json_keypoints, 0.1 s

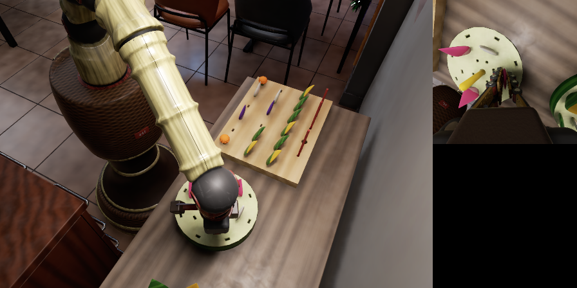R 700 -68 890, -13 11 -99, 76 -62 -17, 10. Base. Camera 935 -266 1640, -46 39 -80, 66 75 -1
{"arm": {"points": [714.7, -81.0, 1008.1, 688.2, -58.3, 892.3, 710.8, -76.9, 887.3]}, "base": [0.0, 0.0, 0.000]}

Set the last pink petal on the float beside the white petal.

{"arm": {"points": [715.1, -81.7, 1002.3, 688.7, -59.0, 886.5, 711.4, -77.5, 881.5]}, "base": [0.1, 0.1, 0.000]}
